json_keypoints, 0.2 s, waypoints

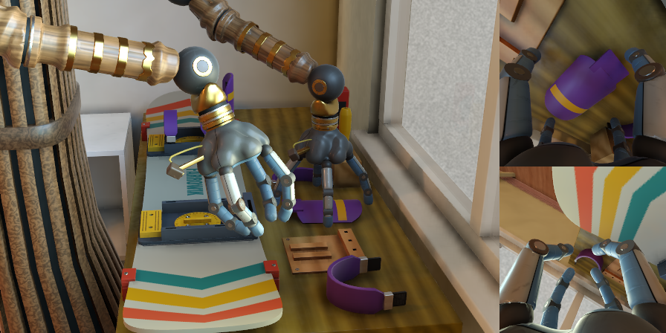R 362 -458 188, 38 -28 -88, 41 91 -12, 56, tips 0 -38 179, 38 0 179, 0 38 179, -38 0 179. L 548 -74 39, 0 0 -100, -100 8 0, 195, tips 0 109 179, 109 0 179, 0 -109 179, -109 0 179. Base. Camera 233 -1559 743, 9 92 -38, 99 -10 -1
{"right": {"points": [317.2, -424.2, 293.9, 347.0, -492.5, 192.5, 377.9, -423.7, 183.7], "thumb": [0.0, -37.9, 178.9], "index": [38.3, 0.0, 178.5], "middle": [-0.2, 37.7, 178.9], "ring": [-37.7, 0.1, 178.8]}, "left": {"points": [548.2, -74.1, 159.0, 440.8, -65.4, 39.0, 655.6, -81.6, 39.1], "thumb": [0.0, 109.1, 179.1], "index": [108.8, -0.2, 179.4], "middle": [0.4, -109.0, 179.0], "ring": [-109.1, -0.1, 179.2]}, "base": [0.0, 0.0, 0.000]}

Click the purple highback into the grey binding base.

{"right": {"points": [317.1, -424.4, 293.8, 346.9, -492.9, 192.4, 377.9, -423.8, 183.5], "thumb": [0.0, -38.2, 179.0], "index": [38.4, 0.0, 178.5], "middle": [-0.2, 37.3, 179.0], "ring": [-37.6, 0.1, 178.8]}, "left": {"points": [548.1, -73.7, 148.1, 440.9, -65.2, 27.9, 655.7, -81.5, 28.3], "thumb": [0.0, 108.7, 179.4], "index": [108.8, -0.2, 179.5], "middle": [0.4, -108.9, 179.0], "ring": [-109.0, -0.1, 179.3]}, "base": [0.0, 0.2, 0.000]}
